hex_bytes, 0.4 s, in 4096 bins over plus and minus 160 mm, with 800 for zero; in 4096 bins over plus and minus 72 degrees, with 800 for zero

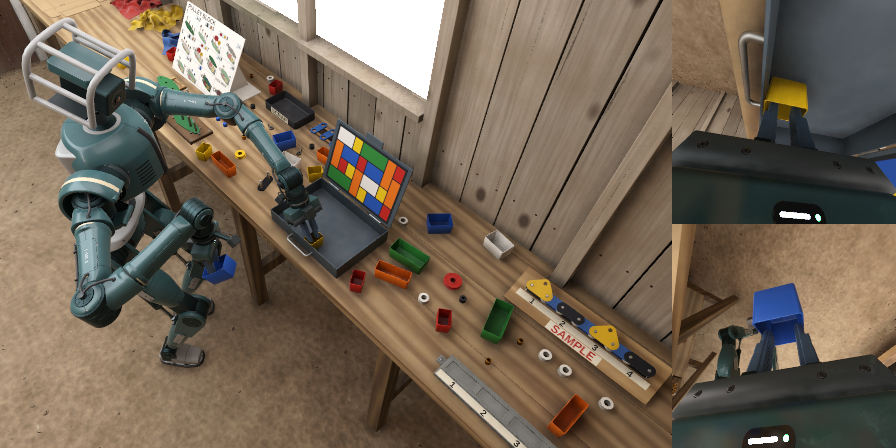R -326 1094 764, 0 100 -1, -5 -1 -100, 29. L -64 1221 965, 30 89 -33, 73 0 68, 17. Base. Camera 1274, 1 77 64, 100 -1 0

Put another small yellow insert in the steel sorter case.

A1E6BA83D827792AE3B5F95793E4CE8AD8A89ABEED800800800
